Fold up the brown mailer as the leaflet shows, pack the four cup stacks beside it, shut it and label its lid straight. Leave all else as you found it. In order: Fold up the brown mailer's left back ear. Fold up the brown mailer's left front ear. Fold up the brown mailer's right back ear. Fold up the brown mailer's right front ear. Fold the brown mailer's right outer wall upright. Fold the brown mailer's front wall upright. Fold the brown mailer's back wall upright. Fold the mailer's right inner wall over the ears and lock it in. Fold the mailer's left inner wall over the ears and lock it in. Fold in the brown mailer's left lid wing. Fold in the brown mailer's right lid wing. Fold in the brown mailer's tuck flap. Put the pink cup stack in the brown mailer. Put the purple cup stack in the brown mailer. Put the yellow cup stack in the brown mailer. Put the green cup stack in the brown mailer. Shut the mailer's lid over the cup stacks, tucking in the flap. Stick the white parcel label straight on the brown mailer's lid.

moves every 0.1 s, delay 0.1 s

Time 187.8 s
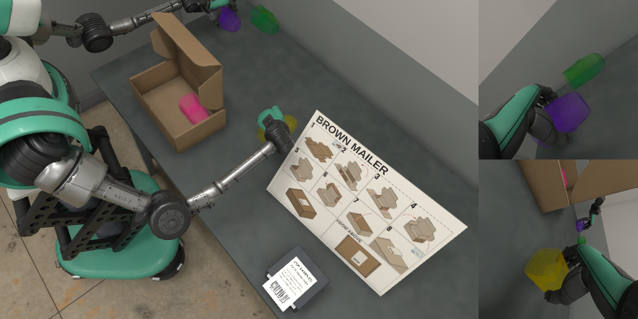C561 R533725403547582533442500582063t516507625i521584625m504585626r487584622l472581609e461692321 L493732539525594523430534437067t515495625i521413625m504414625r487413622l473415609e389696473

R495464496501503502500 L499460500
R492474493501506504500 L498460499
R489485489502509506500 L494465496500502500500
R486494486502512507500 L489473492499504501500
R483502483502514508500 L481483486499506502500
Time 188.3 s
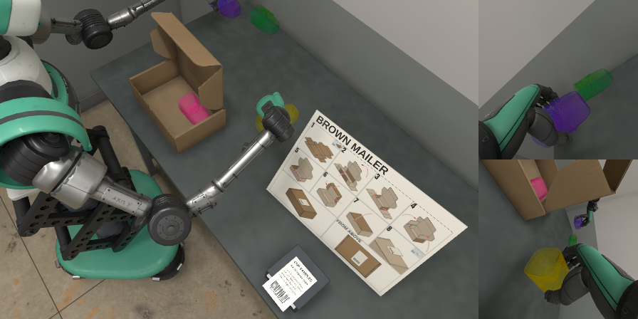C561 R530709400545584530449497586063t516507625i521584625m504585626r487584622l472581609e462689316 L492714539526594523430534437067t515495625i521413625m504414625r487413622l473415609e388694476

R481506481502516509500 L474492481499508502500
R480508480503517509500 L467501477499510502500
R480508480503517509500 L462507474498511502500
R480508480503516510500 L460509472498512503500
R481508480502516510500 L461510471498512503500
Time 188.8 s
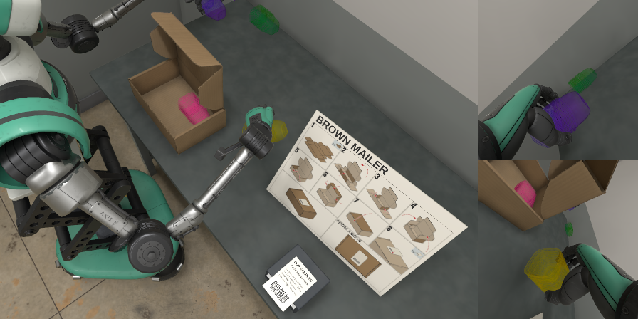C561 R520712390539589522477486596063t516507625i521584625m504585626r487584622l472581609e452693302 L477710528525595518420531448067t515495625i521413625m504414625r487413622l473415609e372702477

R481509480502517510500 L461511471498512503500
R481509480502517510500 L461511472498512503500i500505500m499504500r501502500l499500500
R481509480502516510500 L460510472498513503500
R481508480502516509500 L460510471498513503500
R481508480502517509500 L460510471498512503500
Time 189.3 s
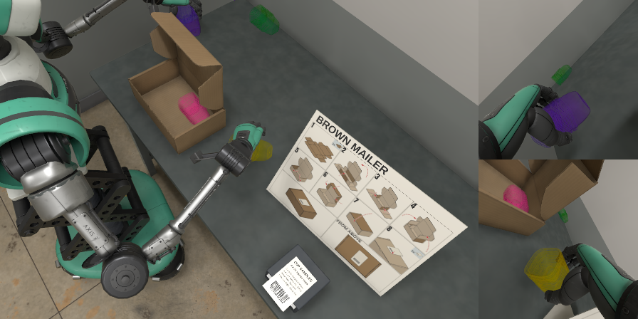C561 R510717380528595516510481598063t516507625i521584625m504585626r487584622l472581609e440693289 L457716513524597511409526467067t515495625i521413625m504414625r488413622l472415609e349706475

R481509479502517510500 L460511472498512503500
R481509479503517510500 L461511472498512503500
R481509480503516510500 L461510472498512503500
R481509480502516510500 L461510471498512503500
R482508481501515509500 L463510473499512503500
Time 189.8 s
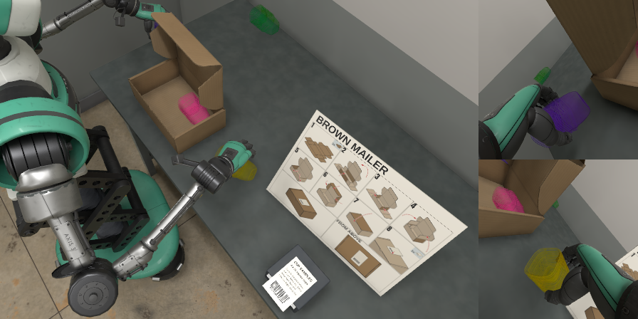C561 R499721369516598514542480589063t516507625i521584625m504585626r487584622l472581609e425693282 L436721497520598504403521487067t515495625i521413625m503414625r488413622l472415609e326704470

R488505488501510505500 L476507483499507502500
R496502496500504502500t500512499r500498500
L500501500499500501500
hold
R500500500 L500500501
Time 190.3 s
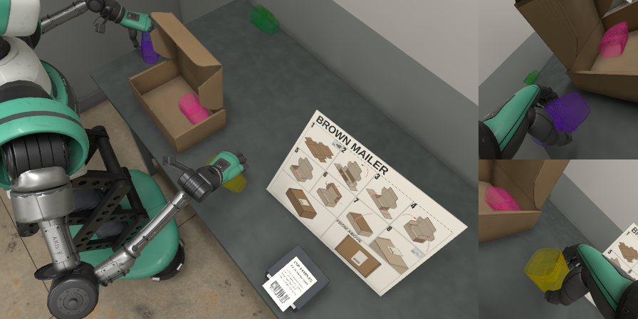C561 R494724364510598514556483581062t516507625i521584625m504585626r487583622l472581609e416695280 L426724490518598501402518498067t515495625i521413625m503414625r488413622l472415609e316701466

hold
R499497500 L499497500
R500491500e500491499 L500491500e498489503
R500482500e500481498 L500482501t499489500e496477506
R500474500e501473497 L500474501e495469507
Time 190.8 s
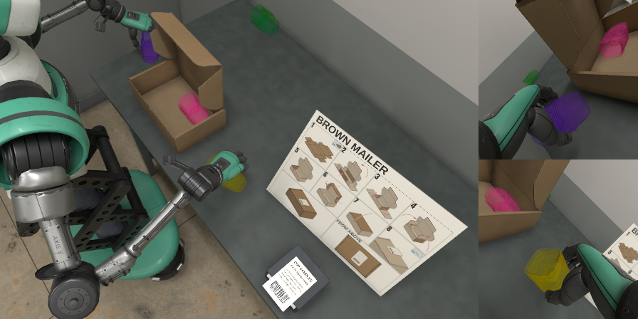C561 R494722364510599514556483581062t515507624i521584625m504585626r487583622l472581609e417694280 L426722490517598500402517498067t515495625i521413625m503414625r488413622l472415609e316700467

R499472500e503471496 L499472500e496469507
R500472500e503472496 L500473499e496470506
R500477500e501474497 L500477500e496472504
R500479500e501474497 L500479500e496472504
R500480500e501474497 L500480500e497472504
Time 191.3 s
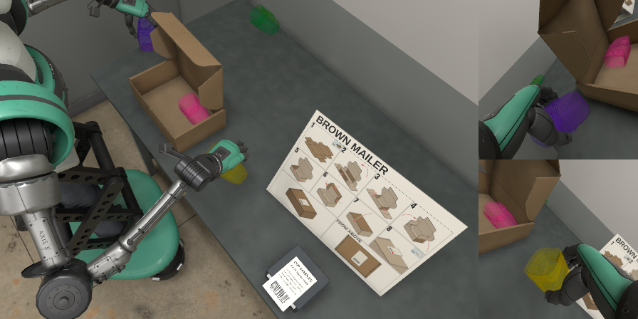C561 R494708364510599514556483581062t515507624i521584625m504585626r487583622l472581609e418680279 L426708490517598500402517498067t515495625i521413625m503414625r488413622l472415609e315684471

R500484500e500475498 L500484500e497473503
R500492500e500482498 L500492500e497480502
Re500492498 Le498491502
hold
hold
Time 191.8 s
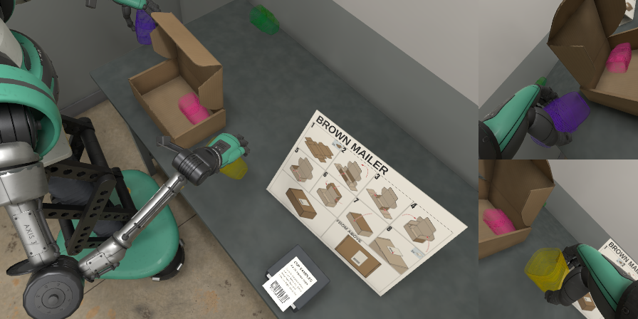C561 R494702364510599514556483581062t515507624i521584625m504585626r487583622l472581609e418669278 L426702490517598500402517498067t515495625i521413625m503414625r488413622l472415609e313672472

hold
hold
B495498503
B484494511
B470489521
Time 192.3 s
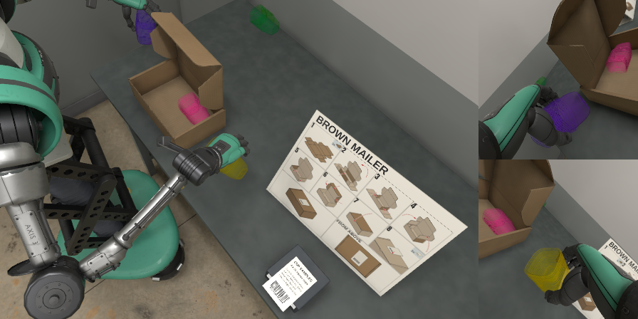C561 R494702364510599514556483581062t515507624i521584625m504585626r487583622l472581609e418669277 L426702490517599500402517497067t515495625i521413625m503414625r488413622l472415609e313673472

B459484529
B453481533
B453481533
B458484530
B469488523
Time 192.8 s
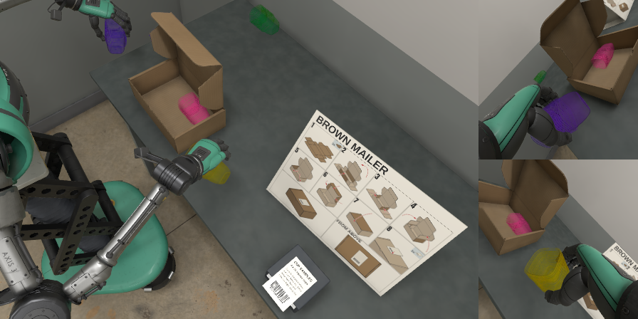C561 R480702359509598515547483586062t515507624i521584625m504585626r487583622l472581609e415669265 L400702477518598502402518488067t515495625i521413625m503414625r488413622l472415609e290673448

B483493513
hold
hold
hold
hold
